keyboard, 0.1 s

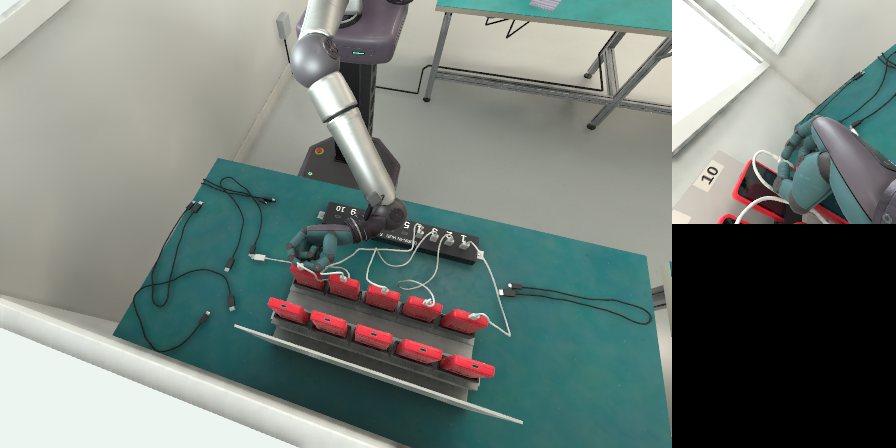R -108 593 200, -46 0 -89, -89 0 46, 0, tips 17 37 105, 18 56 109, 6 45 63, -10 43 56, -22 41 51. Base. Camera 754, -5 89 45, 100 6 0

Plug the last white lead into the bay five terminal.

> r2
